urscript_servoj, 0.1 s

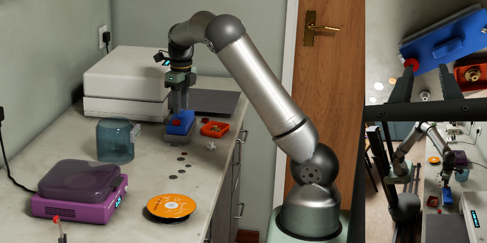R joints 7 36 -52 87 29 71 137, 450 -365 109, 0 0 -100, -34 -94 0, 35. Torso joints 370. Camera 77 1369 752, 19 -91 -36, -98 -21 1
servoj([0.1191, 0.6242, -0.9140, 1.5218, 0.5072, 1.2473, 2.3888])
rq_move(173)
set_torso([0.370])

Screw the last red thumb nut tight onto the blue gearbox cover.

servoj([0.2726, 0.6130, -0.7963, 1.4362, 0.4417, 1.2746, 1.9169])
